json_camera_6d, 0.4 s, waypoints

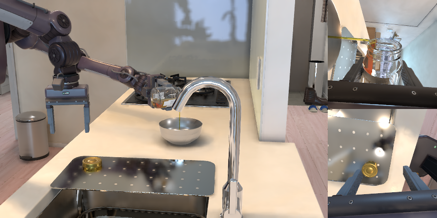R -262 54 1168, 1 96 27, -100 3 -7, 84. L 13 -41 1384, 42 23 -88, -1 -96 -26, 68. Camera 495, -1 -96 -26
{"right": {"position": [-0.262, 0.054, 1.168], "rotation": [0.076, 0.266, -0.961, -0.997, 0.028, -0.071], "gripper": 0.084}, "left": {"position": [0.013, -0.041, 1.384], "rotation": [0.908, -0.119, 0.403, -0.009, -0.965, -0.263], "gripper": 0.068}}

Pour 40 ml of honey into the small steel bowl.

{"right": {"position": [-0.262, 0.054, 1.168], "rotation": [0.076, 0.267, -0.961, -0.997, 0.029, -0.071], "gripper": 0.084}, "left": {"position": [0.010, -0.028, 1.382], "rotation": [0.857, -0.359, 0.370, -0.203, -0.895, -0.398], "gripper": 0.045}}
